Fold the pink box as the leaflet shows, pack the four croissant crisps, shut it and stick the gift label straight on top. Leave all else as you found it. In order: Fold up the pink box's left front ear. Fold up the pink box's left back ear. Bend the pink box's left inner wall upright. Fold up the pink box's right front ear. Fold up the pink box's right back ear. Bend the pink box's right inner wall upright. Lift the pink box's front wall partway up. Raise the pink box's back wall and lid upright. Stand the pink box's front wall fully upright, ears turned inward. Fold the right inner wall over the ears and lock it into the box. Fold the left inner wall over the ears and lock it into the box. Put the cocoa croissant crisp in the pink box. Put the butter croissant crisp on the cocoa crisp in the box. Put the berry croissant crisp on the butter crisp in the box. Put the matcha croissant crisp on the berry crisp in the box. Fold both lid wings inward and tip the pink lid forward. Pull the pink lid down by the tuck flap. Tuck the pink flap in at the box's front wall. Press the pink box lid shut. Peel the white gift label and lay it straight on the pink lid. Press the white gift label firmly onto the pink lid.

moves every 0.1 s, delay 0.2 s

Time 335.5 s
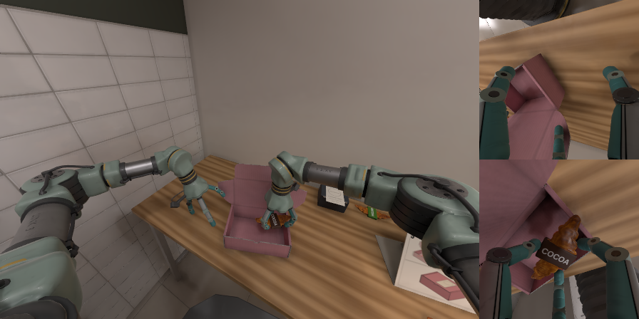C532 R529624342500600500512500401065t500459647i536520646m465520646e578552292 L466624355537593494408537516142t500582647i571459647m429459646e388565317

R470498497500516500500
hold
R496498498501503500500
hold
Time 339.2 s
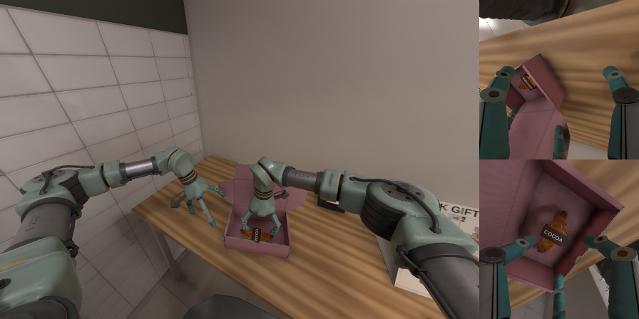C532 R517627341500600500482500402089t500447647i546526646m455526646e570557295 L466624355537593494409537516142t500582647i571459647m429459646e388565317

R562500462499507500500
R561500462499507500500
R561500463500507500500
R562500463500507500500
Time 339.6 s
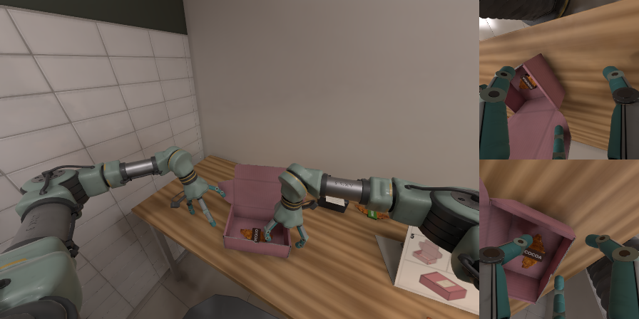C532 R536627329500600500474500403093t500445647i547527646m452527646e591555286 L466624355537593494408537516142t500582647i571459647m429459646e388565317

R562500462500507500500
R562500462499507500500
R562499462499507500500
R562499463499507500500
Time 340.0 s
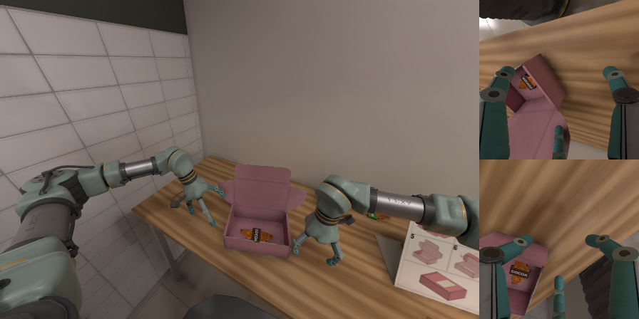C532 R557627317500600501466501406093t500445647i547527646m452527646e611555272 L466624356537593494409537516142t500582647i571459647m429459646e388565317

R562499463500507500500
R562500463500507500500
R562500463500507500500
R561500463500507499500
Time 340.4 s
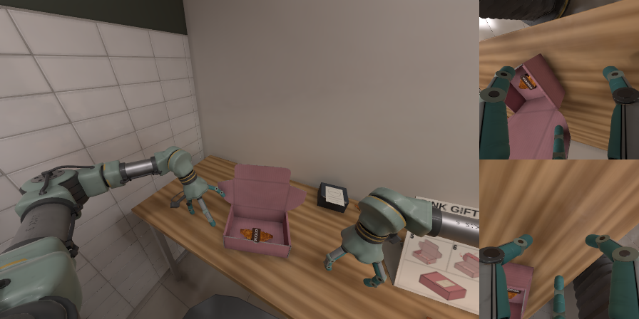C532 R578627304499600500459500409093t500445647i547527646m452527646e625554254 L466624356537593494409537516142t500582647i571459647m429459646e387565317

R561500463500507499500
R561500463499507499500
R562499463499507500500
R562499463500507500500
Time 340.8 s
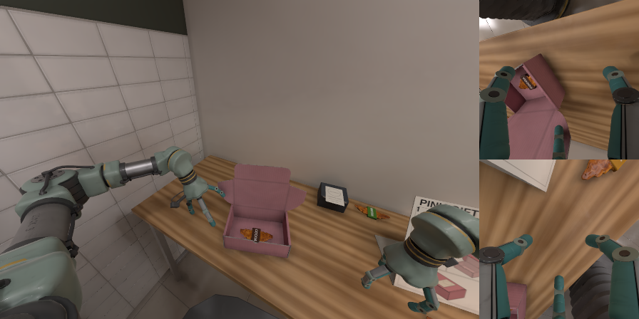C532 R598628292500600501451500413093t500445647i547527646m452527646e634554233 L466624356537593494409537516142t500582647i571459647m429459646e387565317

R561499463500507500500
R561500463500507500500
R561500463500507500500
R550500469500505499500
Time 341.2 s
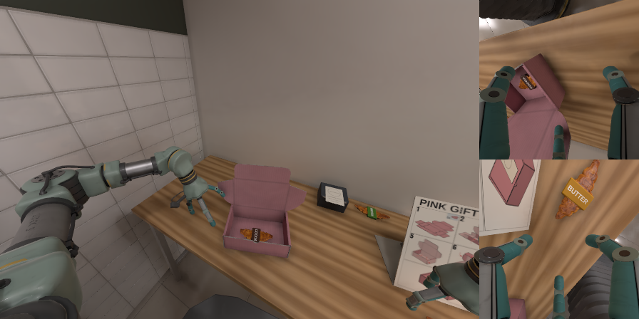C532 R619628280499600500444500417093t500445647i547527646m452527646e638555213 L466624356537593494408537516142t500582647i571459647m429459646e387565318

R531499480500503499500
hold
hold
hold
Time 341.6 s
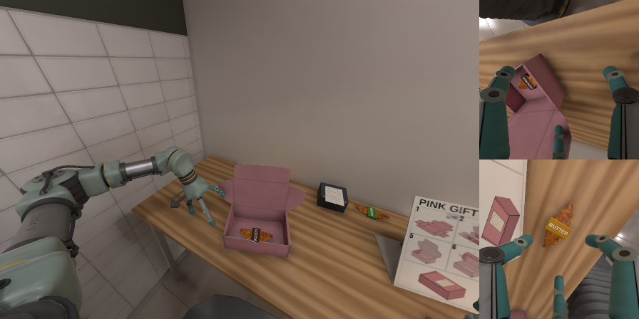C532 R636628270499600500439500421094t500445647i547527646m452527646e638556200 L466624356537593494408537516142t500582647i571459647m429459646e387566318

hold
hold
hold
hold
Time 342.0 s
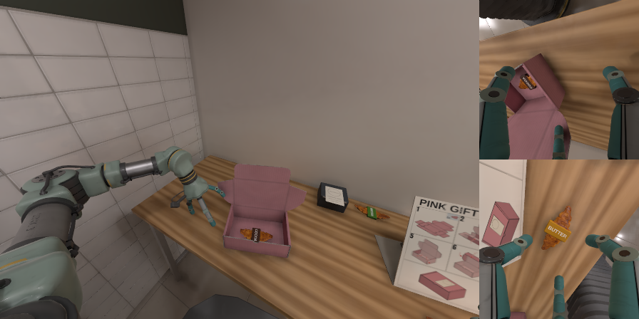C532 R637628269500600500439500421094t500445647i547527646m452527646e638556199 L466624356537593494408537516142t500582647i571459647m429459646e387565318

R499499500
hold
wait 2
R503516499
R506533499
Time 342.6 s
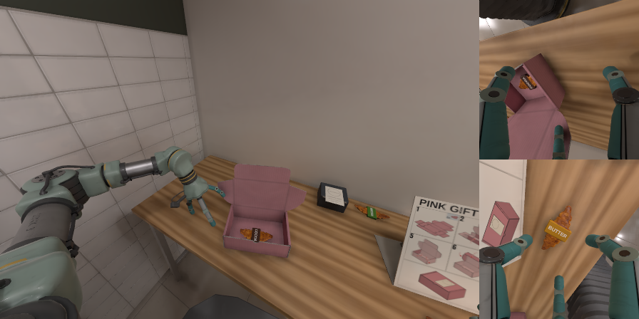C532 R637628269500600500439500421094t500445647i547527646m452527646e638556200 L466624356537593494408537516142t500582647i571459647m429459646e387565318

R506548499
R504550499
R501541499
R500530499
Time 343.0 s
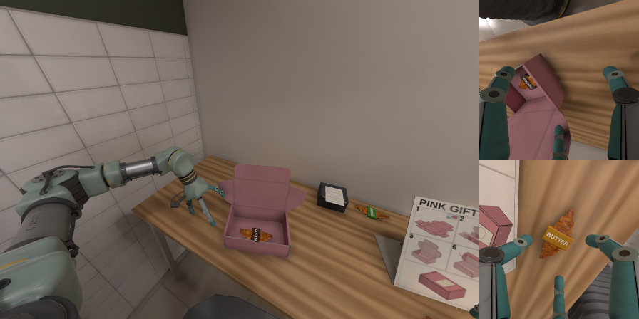C532 R639639269500600500439500421094t500445647i547527646m452527646e638559201 L466624356537593494408537516142t500582647i571459647m429459646e387565318

R499520499
R499516499e500504509
R499511499
hold
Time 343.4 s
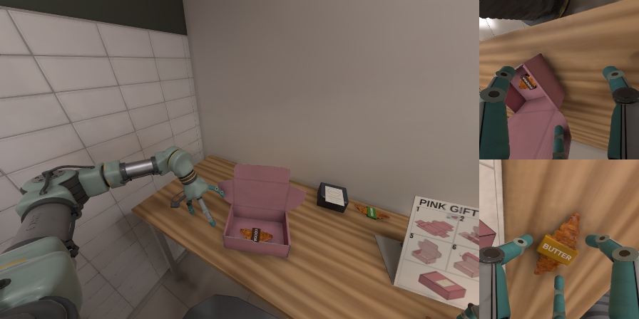C532 R639650269500600500439500421094t500445647i547527646m452527646e638563204 L466624356537593494408537516142t500582647i571459647m429459646e387565318

hold
Rt500504500i496498500m504498500
Rt500505500i495497500m505497500
hold
Rt500504499i495497500m505497500
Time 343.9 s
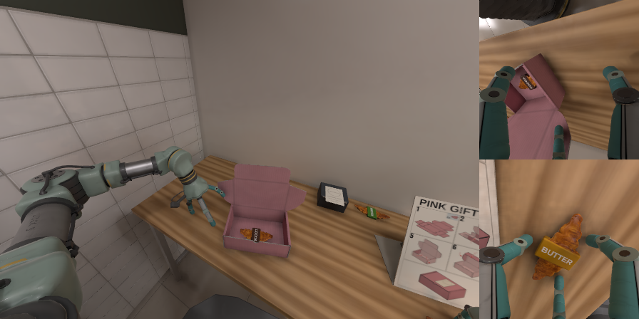C532 R639652269500600500439500421094t500445647i547527646m452527646e638563205 L466624356537593494408537516142t500582647i571459647m429459646e387565318

Rt500504499i495497500m505497500
Rt500505500
Rt500505500i496498500m504498500
Rt500505500i496498500m504498500
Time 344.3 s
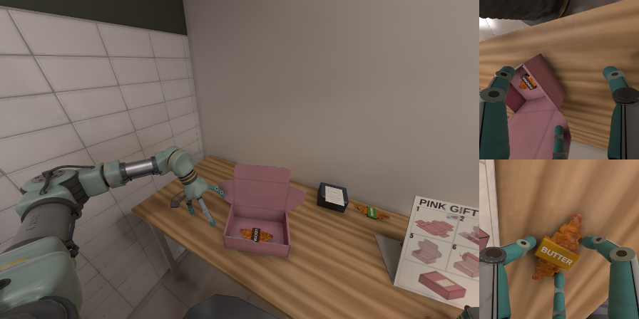C532 R639652269500600500439500421080t500452646i542524646m458524646e638563205 L466624356537593494408537516142t500582647i571459647m429459646e387565318

Rt500505500i496498500m504498500
Rt500501500i496498500m504497500
Rt500501500i498499500m502499500
Rt500504499i494496499m506496499
Rt500506499i493496499m507496499
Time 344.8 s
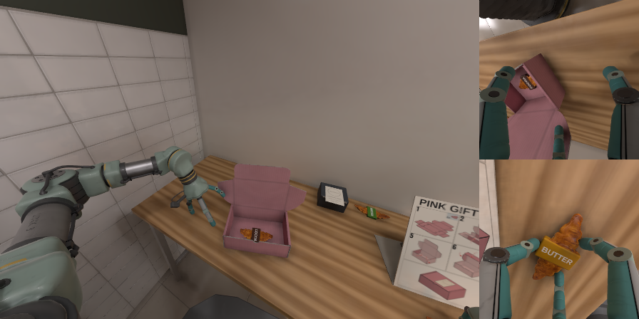C532 R639652269500600500439500421072t500456646i538522646m462522646e638563205 L466624356537593494408537516142t500582647i571459647m429459646e387565318

Rt500507499
Ri494496499m507496499
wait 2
Ri494496499m506495499
R499496499
R500489499
R500479499
R500463500
R496453501
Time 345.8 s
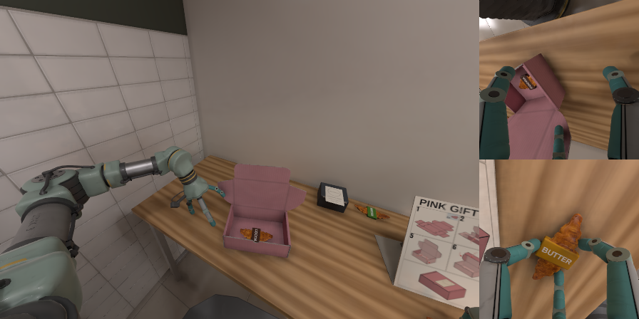C532 R639651269500600500439500421068t500458646i536521646m464521646e638563205 L466624356537593494408537516142t500582647i571459647m429459646e387565318

R478459511500498500500
R458474522500496500500
R443487532499494500500
R437491535499493500500e498496550
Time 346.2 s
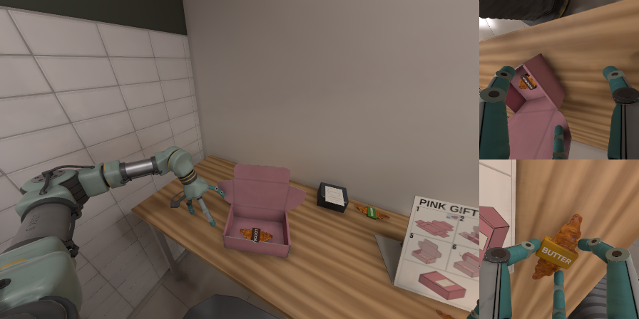C532 R638640269500600500439500421067t500459646i536521646m464521646e638559202 L466624356537593494408537516142t500582647i571459647m429459646e387565318

R436492536500493500500e496496554
R436492534500493500500e492496556
R437492534500493500500e489498558
R437492534500493501500e485499560
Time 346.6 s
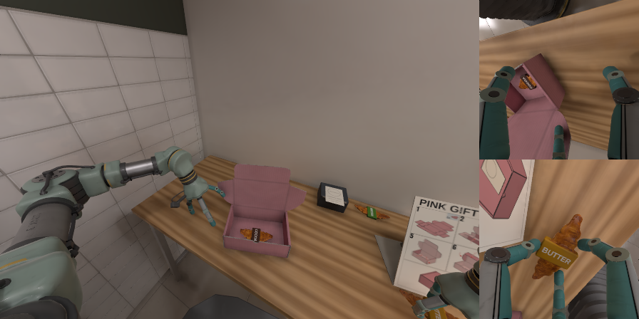C532 R618635281500600500445500416066t500459646i535521646m464520646e638558216 L466624356537593494408537516142t500582647i571459647m429459646e387566318

R437492535501493501500e480498562
R436493534500493501500
R437492534500493500500i496496499m505497499
R437491534500493500500
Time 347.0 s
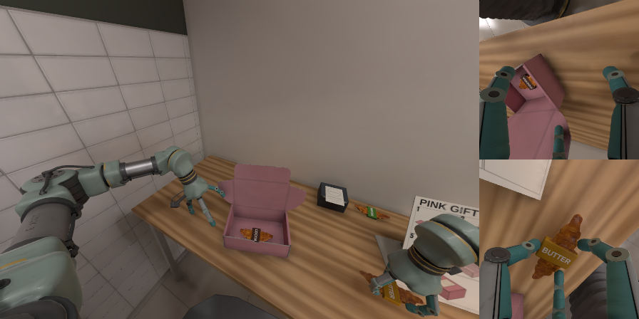C532 R597633293500600500452500412066t500459646i535521646m465520646e633557236 L466624356537593494408537516142t500582647i571459647m429459646e387565318

R437492534501493500500
R437492534501493501500
R437492534501493501500
R437492534500493501500
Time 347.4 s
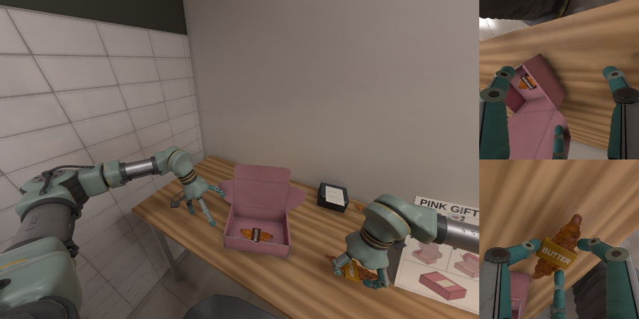C532 R576631305500600500460500408065t500459646i535520646m465520646e624556256 L466624356537593494408537516142t500582647i571459647m429459646e387565317

R437492534500493500500
R438492534500493500500
R438492534501493500500
R438492534501493500500
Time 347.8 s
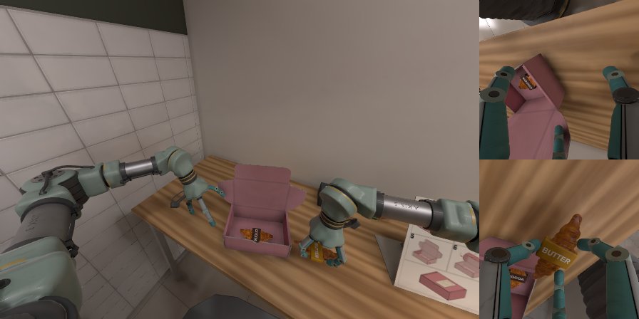C532 R555628317500600499467499406065t500459646i535520646m465520646e608556274 L466624356537593494408537516142t500582647i571459647m429459646e387565317

R438492534501493501500
R438492534501493500500
R438492534501493501500
R441492531501493500500
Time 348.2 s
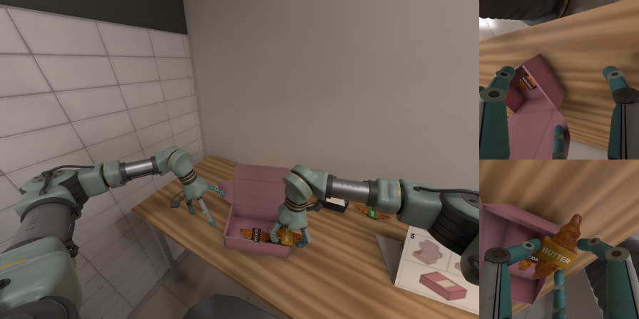C532 R534626330500600500475500403065t500459646i535520646m465520646e589555287 L466624356537593494408537516142t500582647i571459647m429459646e388565317

R458494522
Rm503496499
hold
hold
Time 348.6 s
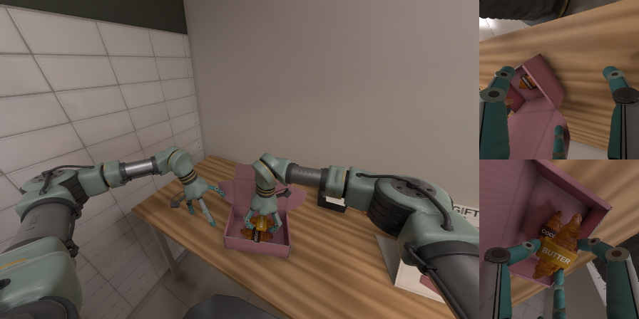C532 R516624340500600500482500402065t500459646i535520646m465520646e568554295 L466624355537593494408537516142t500582647i571459647m429459646e388565317

R502498498
hold
hold
R500516504
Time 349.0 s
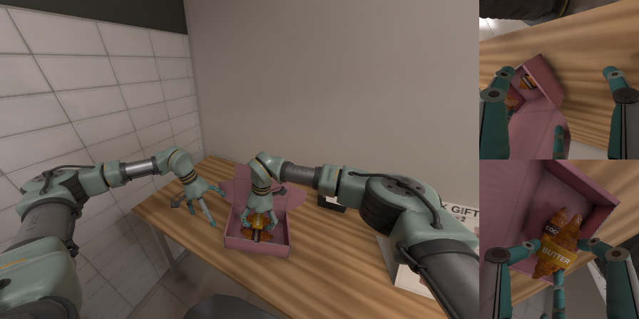C532 R513624342500600500483500401065t500459646i535520646m465519646e566554296 L466624355537593494408537516142t500582647i571459647m429459646e388565317

R502535508
R502552507
R502554504
R501543500
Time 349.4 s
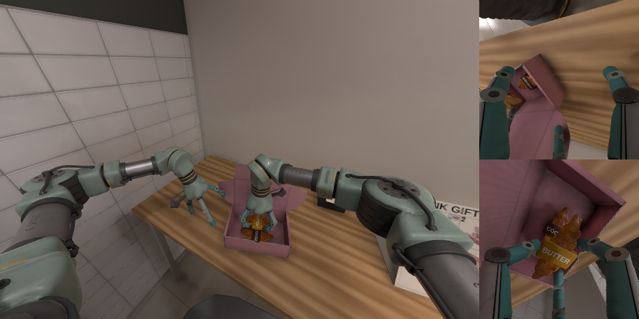C532 R513626343500600500483500401064t500459646i535520646m465519646e565557296 L466624355537593494409537516142t500582647i571459647m429459646e388565317

R501528499i497496500
R500517498
R500513498t500503500i498497500m503498500
R500509498t500501500i499499500m501499500
